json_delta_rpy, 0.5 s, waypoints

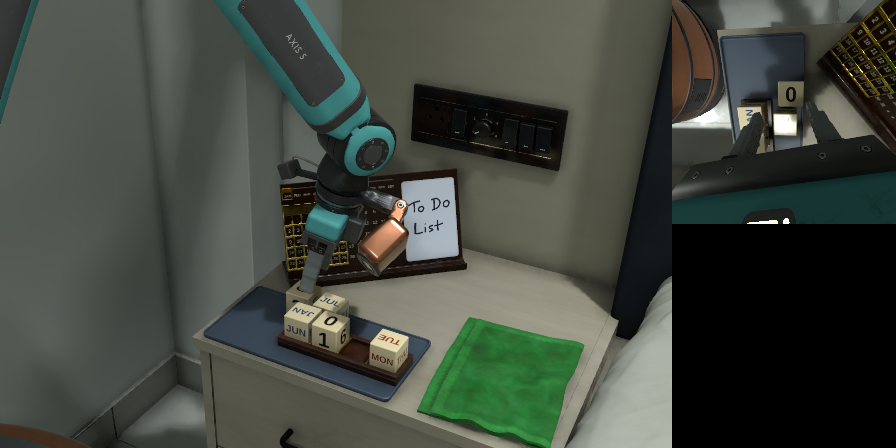R 582 -284 86, -1 25 -97, 100 -2 -1, 60. Camera -389 -588 706, 85 24 -47, 28 -96 1

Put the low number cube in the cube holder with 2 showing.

{"arm": {"position": {"x": 13.1, "y": 23.1, "z": -4.3}, "rotation": {"roll": -4.4, "pitch": -0.8, "yaw": -12.7}}}
